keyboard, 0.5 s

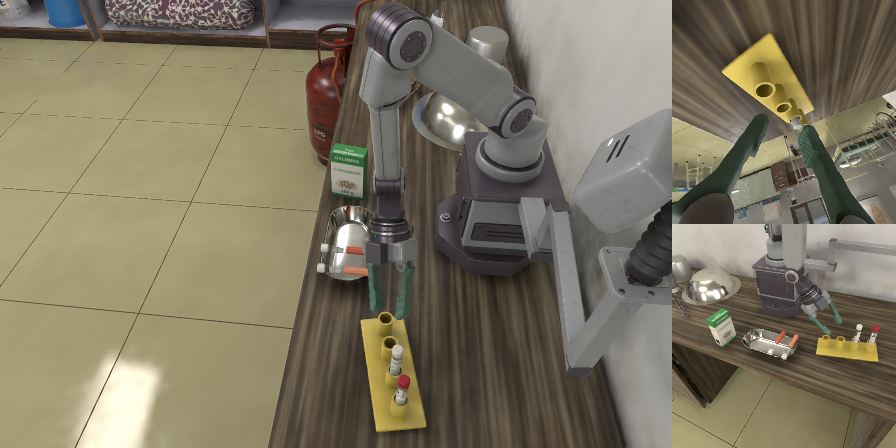R 78 703 464, 1 82 -57, 73 -40 -56, 38. Camera 1615, -2 73 68, 100 2 0

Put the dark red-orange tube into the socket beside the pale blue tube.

> a38 r4 w92 i2 e12 l20
